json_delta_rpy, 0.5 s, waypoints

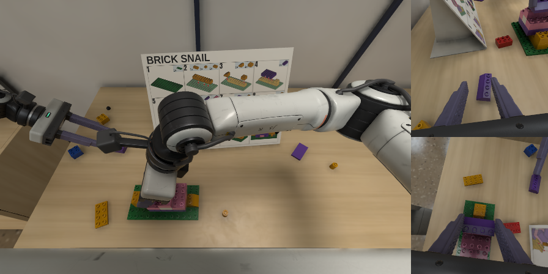R 288 137 117, 0 43 -90, 100 0 0, 62. L 477 325 49, 3 -78 -62, -100 -4 1, 48. Base. Head 0 54. Camera 143 0 522, 58 0 -81, 0 -100 0

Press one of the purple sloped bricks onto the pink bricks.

{"right": {"position": {"x": -0.2, "y": -0.3, "z": 0.2}, "rotation": {"roll": 0.0, "pitch": 0.0, "yaw": 0.1}, "grip": 0.41}, "left": {"position": {"x": 3.4, "y": -2.3, "z": 13.7}, "rotation": {"roll": 16.1, "pitch": 0.5, "yaw": 29.1}, "grip": 0.67}, "base": {"forward": 0.0, "left": -0.1, "turn_left": 0.0}}
